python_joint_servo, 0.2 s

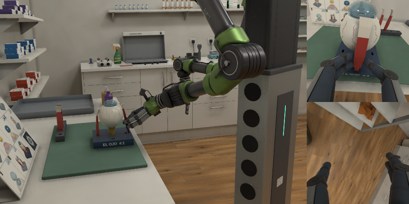R joints 0 7 87 0 -109 0, 538 -222 10, 42 0 -91, 91 0 42, 126, tips 0 -75 146, 12 74 147, -12 74 147. L joints -13 -49 119 -78 -27 -161, 292 340 84, 44 75 -50, 86 -51 0, 17, tips 0 18 145, 12 -15 147, -12 -16 146. Torso joints 739. Base. Camera -654 1074 448, 71 -66 -23, -68 -73 -2
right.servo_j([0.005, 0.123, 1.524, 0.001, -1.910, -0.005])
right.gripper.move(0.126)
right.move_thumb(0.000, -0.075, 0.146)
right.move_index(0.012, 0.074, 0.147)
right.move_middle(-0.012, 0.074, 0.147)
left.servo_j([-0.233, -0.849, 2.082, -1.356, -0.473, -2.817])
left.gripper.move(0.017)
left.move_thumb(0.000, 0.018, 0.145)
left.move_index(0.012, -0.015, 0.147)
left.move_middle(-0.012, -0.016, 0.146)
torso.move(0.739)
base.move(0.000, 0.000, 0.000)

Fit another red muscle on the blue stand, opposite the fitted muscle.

left.servo_j([-0.358, -0.848, 2.049, -1.526, -0.609, -2.619])
left.gripper.move(0.002)
left.move_thumb(0.000, 0.014, 0.144)
left.move_index(0.012, -0.012, 0.146)
left.move_middle(-0.012, -0.013, 0.146)
